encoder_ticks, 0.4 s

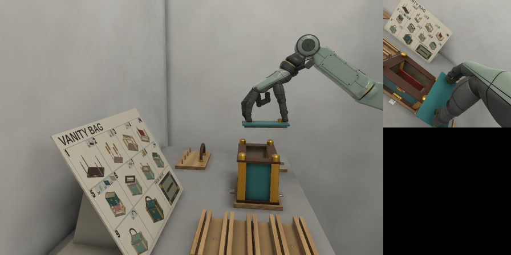R joints 7 3 125 6 -91 -8, 552 -16 225, 0 0 -100, 100 6 0, 102, tips 19 -6 149, 32 114 150, 6 117 150, -14 51 67. Torso joints 784. Base. Camera 616 1001 373, 18 -97 -18, -98 -18 -1
2125,2084,3469,2115,1008,1957,102,19,-6,149,32,114,150,6,117,150,-14,51,67,784,0,0,2048

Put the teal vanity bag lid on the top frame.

2146,2109,3453,2248,961,1791,87,19,7,152,30,108,151,9,110,150,-14,51,67,784,0,0,2048
